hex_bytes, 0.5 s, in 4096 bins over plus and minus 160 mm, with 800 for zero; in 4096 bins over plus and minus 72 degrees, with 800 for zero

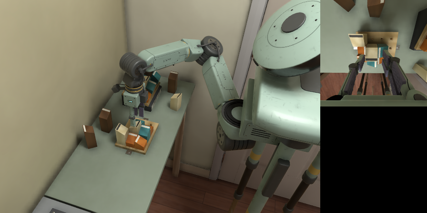R -79 808 782, 0 100 0, 31 0 95, 46. Base. Camera 932, 1 69 72, 100 -2 0

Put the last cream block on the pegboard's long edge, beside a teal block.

5E3CBE69E8017FA89587B800800800
